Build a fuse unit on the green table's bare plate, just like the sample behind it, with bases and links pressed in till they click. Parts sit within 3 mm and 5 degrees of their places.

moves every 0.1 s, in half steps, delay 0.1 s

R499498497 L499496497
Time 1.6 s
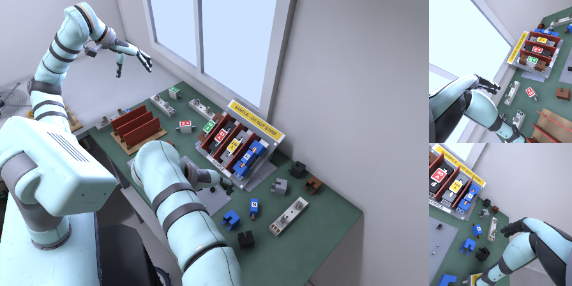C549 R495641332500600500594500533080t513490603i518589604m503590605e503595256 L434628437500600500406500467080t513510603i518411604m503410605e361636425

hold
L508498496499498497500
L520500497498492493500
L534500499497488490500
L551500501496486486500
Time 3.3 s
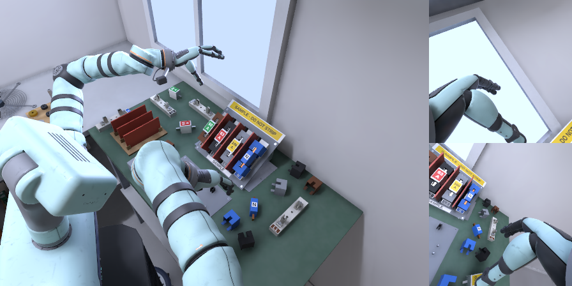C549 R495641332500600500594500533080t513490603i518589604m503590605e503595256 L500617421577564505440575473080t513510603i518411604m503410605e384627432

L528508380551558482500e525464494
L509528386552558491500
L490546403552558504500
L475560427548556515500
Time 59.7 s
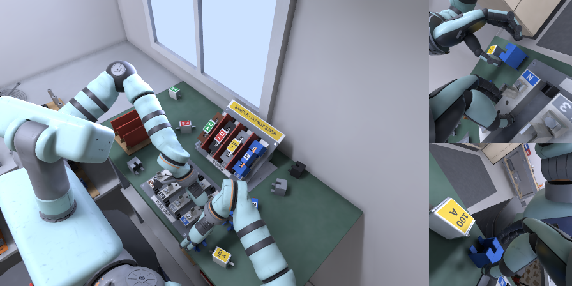C549 R486689325480596522426500432052t513507605i518572606m504572606e534660268 L489695352510599509431500573026t511480604i517442605m503441605e429618418

R496500501t500502500i500498500m500497500 Lt502480494i500513496m500508497
Rt500505500i500496500m500495500 L495492502t501493499i500504499m500503499
R498500499m500495500 Lt500501500i500499500m500499500
R498500499t500504500i500496500m500494500 L496490501t500502500m500499500
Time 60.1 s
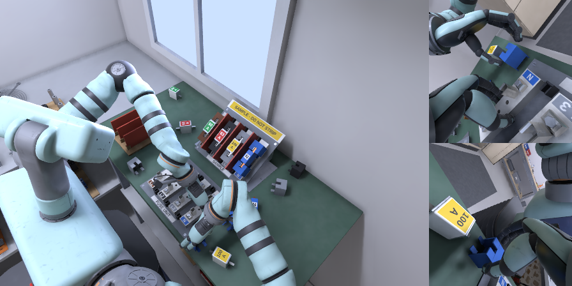C549 R486690325480596522426500432044t513511605i518568606m504567606e534660268 L489695352510599509431500573029t511482604i518440605m503439606e429618418

R496500501t500504500i500495500m500494500 L496486501t500502500i499499500m500499500
R496502501t500504500i500495500m500494500 L496484501t500502500i500499500m500498500
Rt500504500i500495500m500494500 L496474499t500506500i500495500m500495500
Rt500504500i500494500m500494500 L497462501500498500500t501506500i500493500m500495500
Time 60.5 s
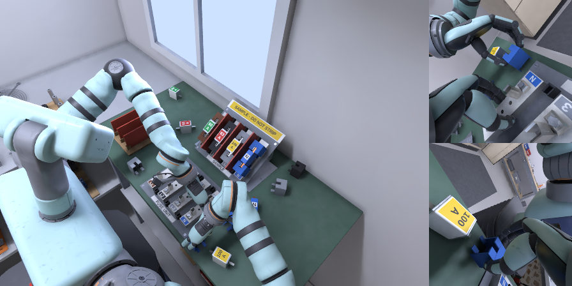C549 R486690325480596521426500432036t513514605i518563606m504562606e534660268 L488691352510599509431500572034t511484604i518438605m503437606e428615417

Rt500499500i500494500m500499500 L495454515498484499500t501504500i500495500m500497500
R497496501i500496500m500500499 L489452532498468499500i500499500
R497492501t500506499i500497499m500497499 L482454555496456499500t501500500
R497488501t501514498i500495498m500495498 L475454576496450499500
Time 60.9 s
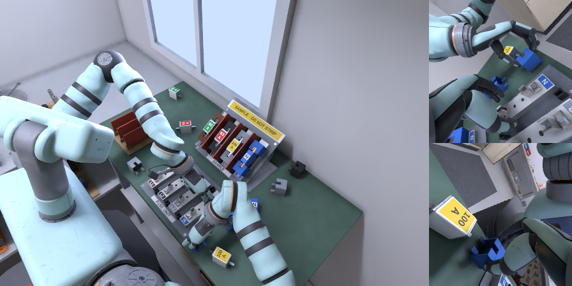C549 R486690326480596522426500432035t513512605i518560606m504560606e534660268 L487682360509599509417502556041t512488604i518434605m503433606e420609421

R496484501t501517497i500493498m500494498 L470458585496446501500
R496478499502504501500 L467464588496446505500
R504470499506518502500i499492498m500494498 L462470588499446508500
R511466504509536503500 L461474586501444509500
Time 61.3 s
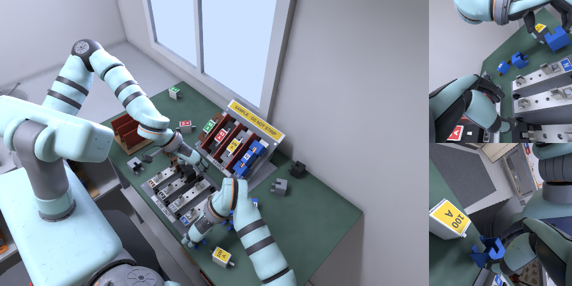C549 R486685326481595525422501437032t513515604i518560605m504560605e534659266 L480674379503600509402501518041t512488604i518434605m503433606e404605426

R519462511514552507500 L458478583503444510500e446476502
R525460519518560509500e484512443 L454484581506442508500
R525462530512564508500 L451492578508442507500
R524466540501566509500 L448500575508442507500
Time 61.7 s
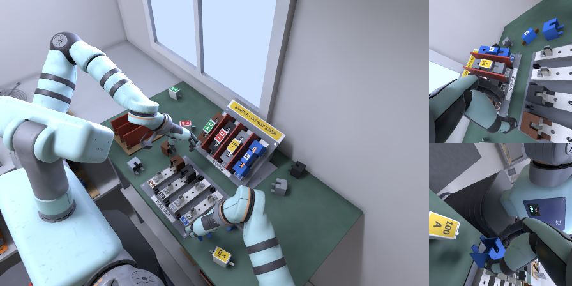C549 R492677331490591541403500476032t513515604i517560605m504560605e531660255 L470671397493599510403496475041t513488604i518434605m503433606e392601427

R519470547495564509500 L445508570507440505500
R516476550490560509500 L446518563506440500500
R511482553488558509500 L451528548507446498500
R508488556488558509500 L460536535505454498500
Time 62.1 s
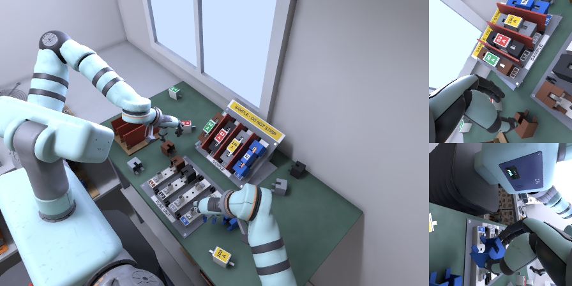C549 R496672343503594535404493528032t513515604i517560605m504560605e532661259 L458676411489599510426498433041t513488604i518434605m503433606e386601427

R505494557491558507500 L474538520503466497500
R503500556495556507500e504514542 L487534508503478499500
R501508551502550507500 L493520502502488501500
R498516542504544506500
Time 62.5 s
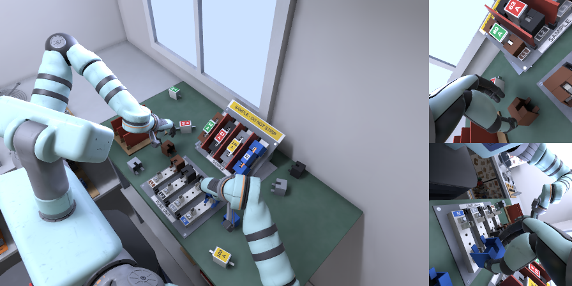C549 R498673354510595529421490560032t513515604i517560605m503560605e533664267 L455682413488599509436499423041t513488604i518434605m503433606e390603428

R495520526505534504500
R493522513504524501500
R496514505502514501500
hold
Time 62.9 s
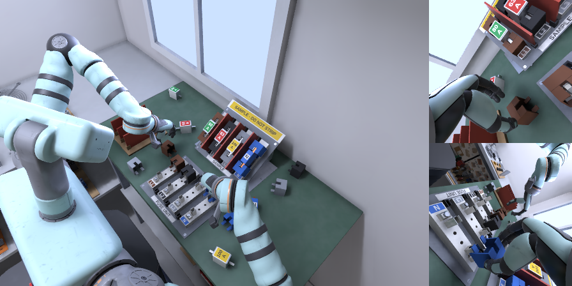C549 R497677358513595529435486574032t513515604i517560605m503560605e532667267 L455682413488599509436500423041t513488604i518434605m503433606e390603428

hold
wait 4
R499498497
Rt499515497
hold
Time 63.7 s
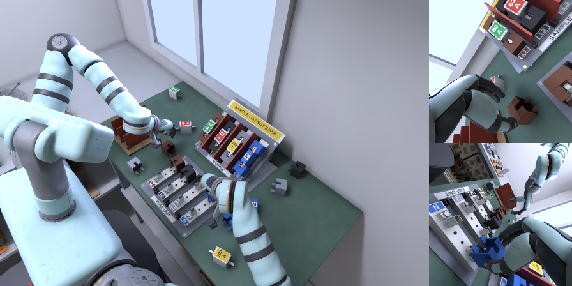C549 R498678358513595529435486574032t513515604i517560605m503560605e532667267 L455682413488599509436500423041t513488604i518434605m503433606e390603428

hold
R497496501502498494500 L498510499t500505500i500494500m500495500
R495498502501496492500 L499520497
R496504501 L498526499
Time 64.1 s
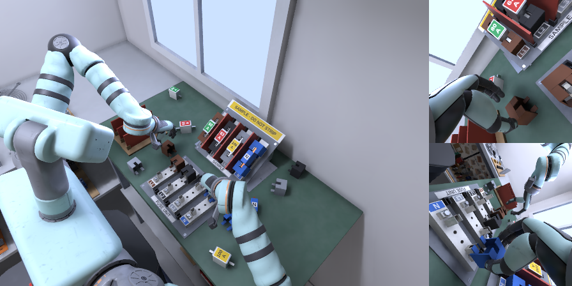C549 R497678358516594530433488573032t512515604i517560605m503560605e532667268 L455685413488599509436500423049t512491604i518429605m503429606e392604429

R498506499501500498500 L498524499
R498506499 L498518499
R498506499 L498510499
R496504501
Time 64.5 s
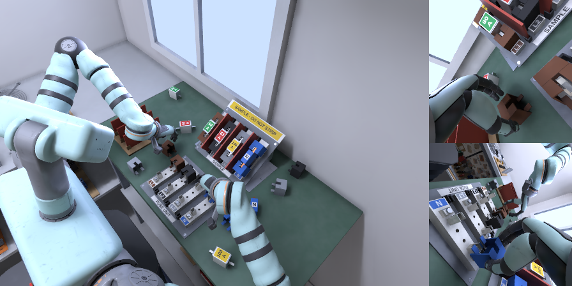C549 R497680359517594530433488573032t512515604i517560605m503560605e532668267 L455689413488599509436500423051t512492604i518428605m503429606e394607430

R493500502
R492500504495500496500t502514497
R492504504491500490500
R493506502487500489500
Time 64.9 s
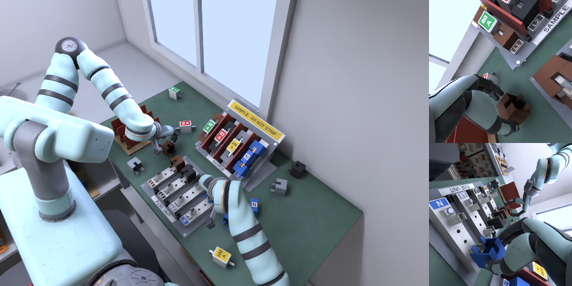C549 R496681359520594527433493574032t513515604i517560605m503560605e533666270 L455689413488599509436500423051t512492604i518428605m503429606e394607430

R492508499487500489500
R494510498
R497510497 L499498497
R499510497
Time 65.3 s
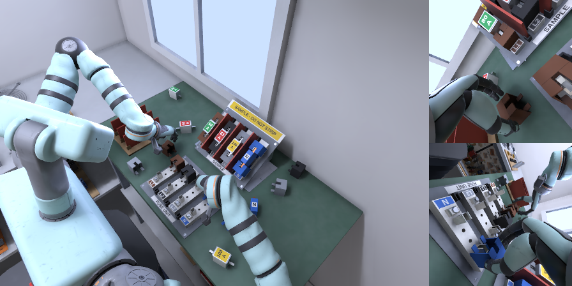C549 R496684359525595521433501574032t513515604i517560605m503560605e533665273 L455689413488599509436500423051t512492604i518428605m503429606e394607430

R499512497
R498510499
R497508501
R498504499
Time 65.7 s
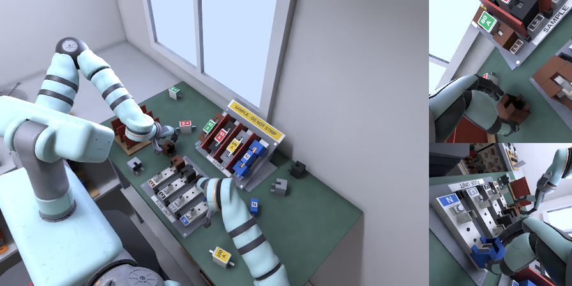C549 R496687359524595521433501574032t513515604i517560605m503560605e533667272 L455689413488599509436500423051t512492604i518428605m503429606e394607430

R499500497498500499500
hold
R498496499
hold
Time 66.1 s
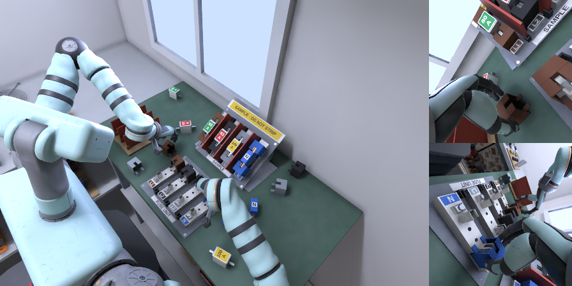C549 R496687359525595520433501574032t513515604i517560605m503560605e533666273 L455689413488599509436500423051t512492604i518428605m503429606e394607430

hold
hold
L499496497
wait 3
R501496498t500507499i500496499m500497499 L498498499t500494500i500505500m500505500
R501496496t500499500i500499500m500499500 L498500499
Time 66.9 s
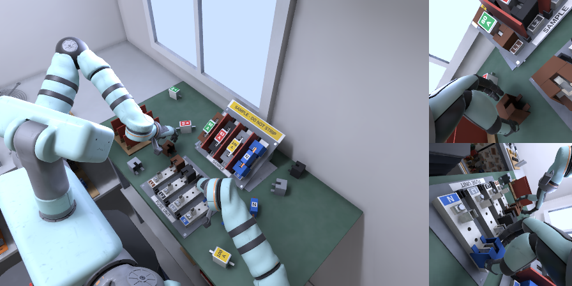C549 R496687359525595521433501574033t513515604i517560605m503560605e533666273 L455689413488599509436500423050t512492604i518429605m503429606e394607430

R501494496i500501500m500501500 Lt500494500i500505500m500505500
Rt500498500i500501500m500502500 L499500497t500495500i500505500m500506500
R499492497t500498500i500502500m500502500 L499500497t500496500i500505500m500506500
R499490497t500497500i500503500m500503500 L498500499t500496500i500505500m500506500
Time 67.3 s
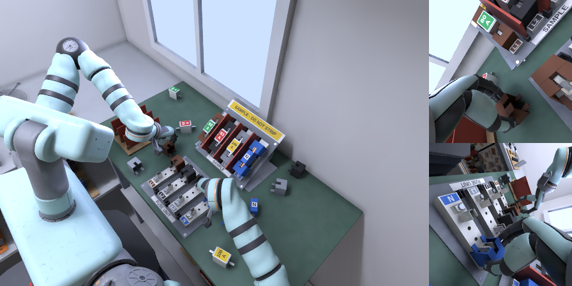C549 R496686359525595521433501574037t513512604i517562605m503562605e533666272 L455690413488599509436500423036t513485604i518436605m503437606e395607430

R498482499t500496500i500506500m500506500 L498500499t500501500i500505500m500501499
R501472498t500499500 L498500499t500500499i500501500m500502499
R515456495497512503500 Lt501494499i500503499m500503499
R533444491495524509500 L498496499t501487498i500505499m500504499
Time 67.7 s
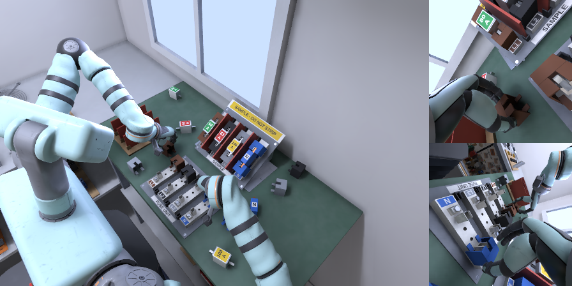C549 R498680358525595519435502576045t513510604i517568605m503567605e534662273 L455690413488599509436500423035t513486604i518438605m503438605e395607430

R561446490493536513500 L498492499t501485498i500508499m500505499
R588458491493544514500 L499488497
R601474496496546518500 L499482497m500506499
R605488503500544519500 L499474497500498500500i500509498
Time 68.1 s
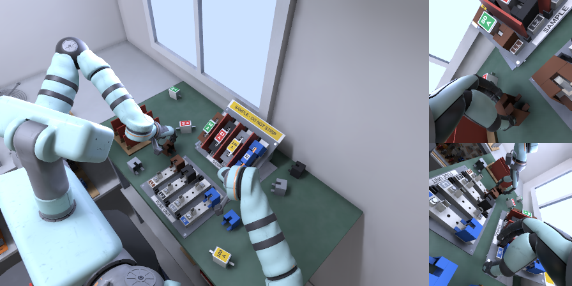C549 R515672356517598508461499592045t513510604i517568605m503568605e534657268 L455688413488599509436500423032t513484604i518438606m503438605e394606429

R605498514500544519500 L495460490499484502500
R604506524499546521500 L492448480497468503500e515464476
R601514532498546523500 L487446464494452504500
R595520538498542523500 L485450448494440506500
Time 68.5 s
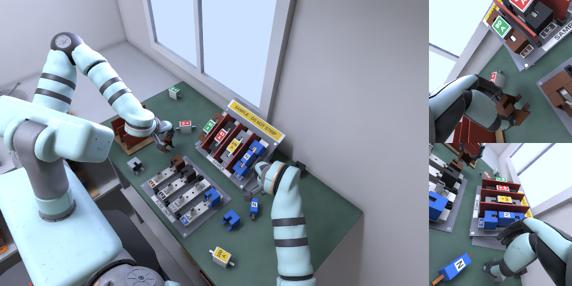C549 R538673361501600504494496600045t513510604i517568605m503568605e534658270 L454679408485599504455497411032t513484604i518439605m503439606e396599425

R581526541497538520500 L483460439497434503500
R562532539497536516500 L482470436498432499500
R541532529498530512500 L484480437498432495500
R520528520499522508500 L485486440498434493500
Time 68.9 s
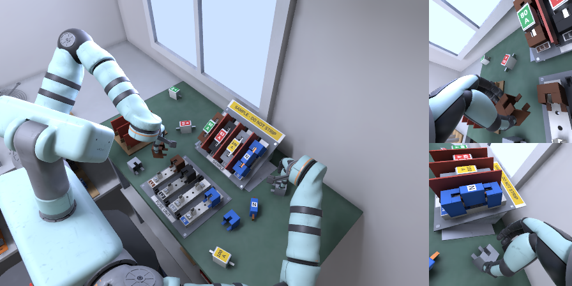C549 R552680369487599503521500598045t513510604i517568605m503568605e534661279 L451672395487599494504494400032t513484604i518439605m503439606e407595418

R507516509 L487494442496434494500
R499504504500504500500 L490500445493434495500
R497498501 L495508456492440499500
L497516467489450500500
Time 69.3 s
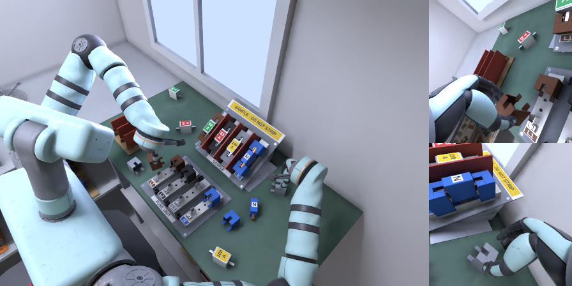C549 R553682371485599503526501597045t513510604i517568605m503568605e534662280 L449672383495599486549490414032t513484604i518439605m503439606e416599416

L497524478491464501500
L496526488495476502500
L498514495497488501500
L499504497
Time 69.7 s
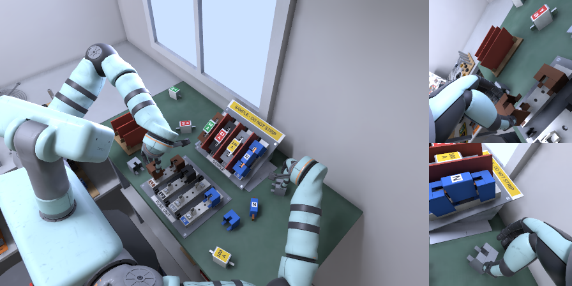C549 R554682371486599503526501597045t513510604i517568605m503568605e534662280 L450677380497598481566487426032t513484604i518439605m503439606e419606419

hold
hold
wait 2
R497496501 L496498501
hold
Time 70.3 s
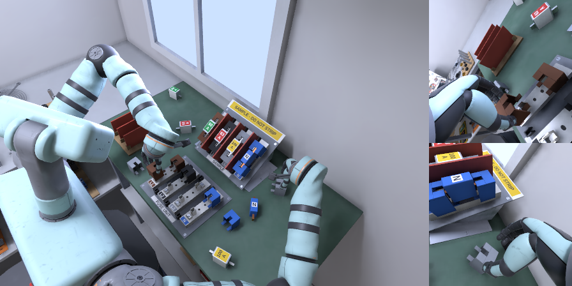C549 R554682371486599503526501597045t513510604i517568605m503568605e534662280 L450678379497598481565487425032t513484604i518439605m503439606e419606419

hold
L497496501
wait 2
R496508501502498501500t500497500i500504500m500504500 L496504501497502501500
R494520500 L496510501496502501500
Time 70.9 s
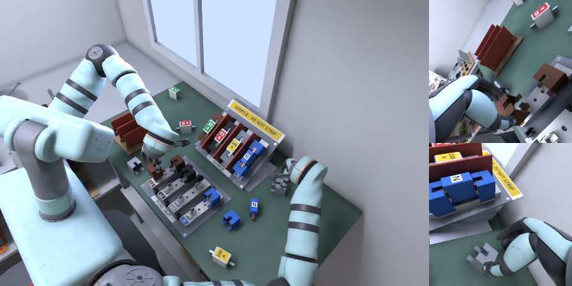C549 R554682371486599503526500597045t513510604i517568605m503568605e534662280 L449678380497598480565487425032t513484604i518439605m503439606e419606419

R494526500 L497510501
R496522501 L497506501
R496516499 L499502497
R496510499 L501500496502500501500
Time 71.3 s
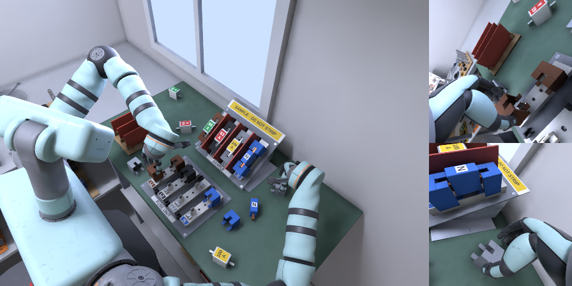C549 R553688371485599504525500597051t513508604i517572605m503572605e533666279 L449680380497598479565486425032t513484604i518439605m503439606e420608420

L502502494504500506500t500486497i499508498m501505499
L501504496509500510500
L504506499513500511500
R498496499 L504508499514500509500
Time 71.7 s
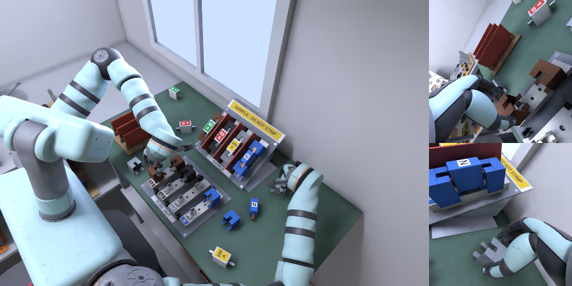C549 R553689371485599504525500597051t513507604i517572605m503572605e533666279 L450681379490598485565495425032t512484604i517439605m504439606e425608416

L503510499
L498510499502500501500
L496512501
L496512501
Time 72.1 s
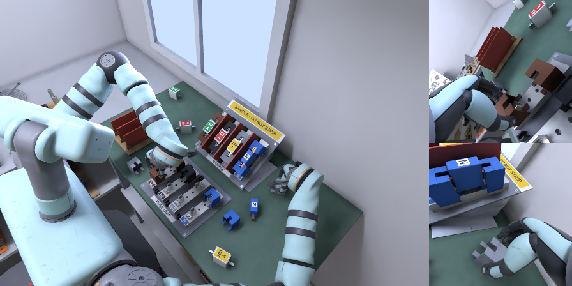C549 R553689371485599504525500597051t513507604i517572605m503572605e533666279 L451684379488599488566499424032t512484604i517439605m504439606e428609414

L498512499
L498510499
L496504499
hold
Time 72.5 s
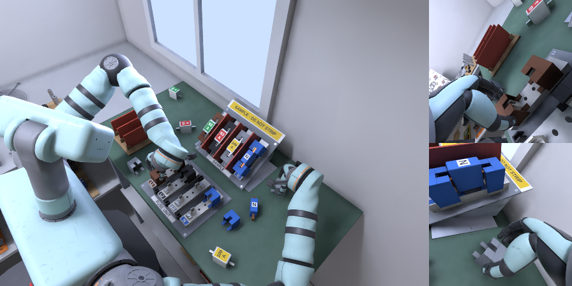C549 R553689371485599504525500597051t513507604i517572605m503572605e533666279 L451687379488599488565499424032t512484604i517439605m504439606e429611414

hold
Rt500504500i500497500m500497500 L498498499t501489498i500506499m500504499
R498500499t500506500i500495500m500495500 L499496497t500496500i500502500m500501500
Ri500495500m500495500 L499494497t500501500i500499500m500499500
R496500499t500505500i500495500m500495500 Lt500502500i500499500m500499500
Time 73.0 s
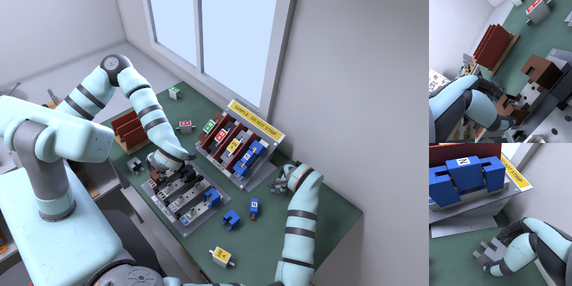C549 R553690371485599504525500597043t513512604i517568605m503568605e533666279 L451686379488599488565499424034t512485605i518438605m504438606e429610414

Rt500504500i500495500m500495500 L498494499t500502500i500499500m500498500
R498500499t500504500i500495500m500495500 L498490499t500502500i500498500m500498500
Rt500504500i500495500m500495500 L498482499t500505500i500495500m500494500
R496498501t500499500i500495500m500495500 L496472501500498500500t500503500
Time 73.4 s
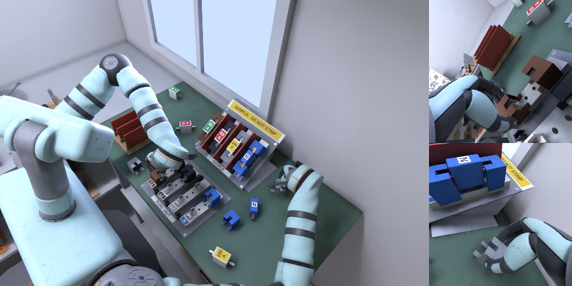C549 R553690371485599504525500597035t513515605i517563605m503563605e533667279 L451685379488599488566499424040t512488605i518435605m504435606e428609414

Rt500504500i500498500m500499500 L491460501501484498500m500497499
R496496499t500510498i500496499m500498499 L487454502503466497500
R498492499t501516497i500494499m500498499 L482458504504452495500
R497488501t501514497 L474468508504442495500
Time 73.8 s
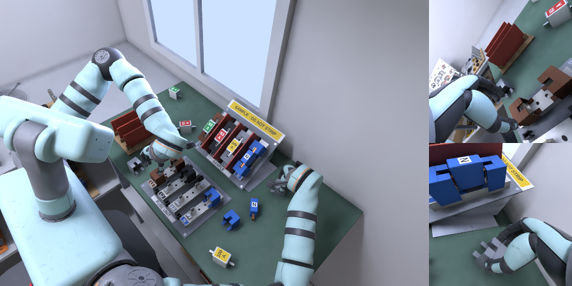C549 R553690371485599504525500597033t513516604i517562605m503562605e533666279 L449676379493599488581498441045t512489605i518432605m504432605e423606416

R497482501t501514497i500491498m500494498 L468478512501436498500
R494474498i500490498 L467486514497436501500
R483456488504494501500 L464492517497436503500
R469442474506484502500 L463498521496436505500
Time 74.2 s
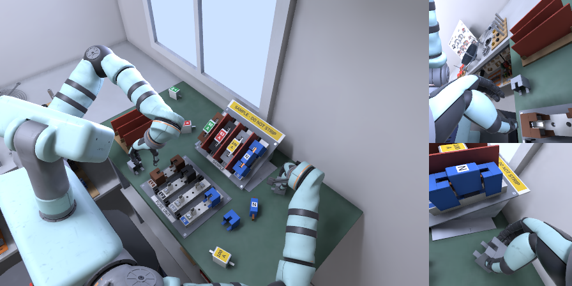C549 R552684370485599505523499597032t513517604i518562605m503562605e534664278 L443673382500599486599498487045t512489605i518432605m504432605e411611426

R448434460508476503500 L460502522496436505500
R428430453509468505500 L460506524496436505500
R412436454504462506500 L459510526499436504500
R403446463501460504500 L461516526501438503500
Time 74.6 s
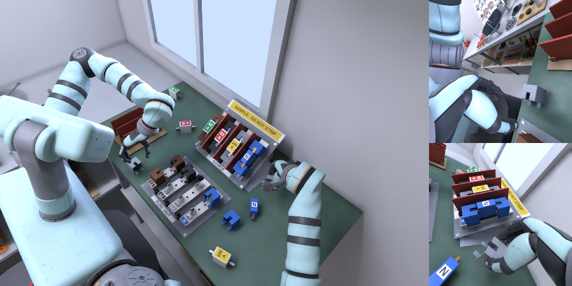C549 R535669360481598505498494600032t513517604i518562605m503562605e534660270 L433675388505599485591501541045t512489605i518432605m504432605e394618435

R394454477497458501500 L465520526502444501500
R389464490496456501500 L471524522503452499500
R388478505497454501500 L480526514503462499500
R388492517499454502500 L489524507501474498500
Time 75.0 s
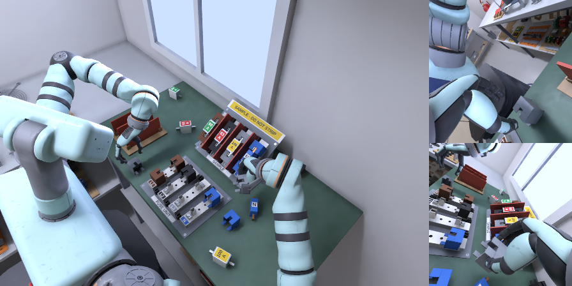C549 R514663358481598498470496595032t513517604i518562605m503562605e535657274 L429680393510599489574500567045t512489605i518432605m504432605e378623437

R391510531504456501500 L495512502501486498500
R398524542510458501500
R417536543512462502500
R439546535511470504500
